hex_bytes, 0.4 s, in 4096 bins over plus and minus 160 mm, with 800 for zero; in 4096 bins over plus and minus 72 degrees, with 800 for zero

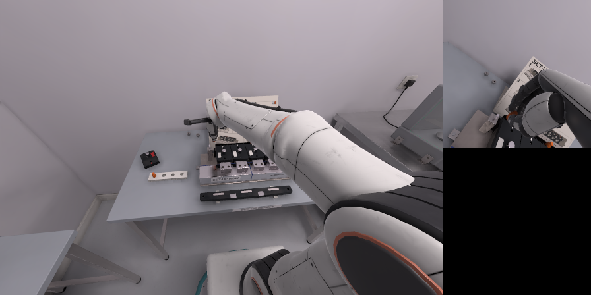R -37 448 581, -3 98 18, -11 -18 98, 3, tips 22 54 176, 34 79 178, 8 77 178, -15 61 80, -31 60 72. Base. Head -6 42. Camera 1457, 0 67 74, 100 0 0

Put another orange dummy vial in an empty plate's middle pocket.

3BC8EE9CE7DB7F7804FFF7FD7EE7F97FA81180380281980E800800800800800800800800800800800
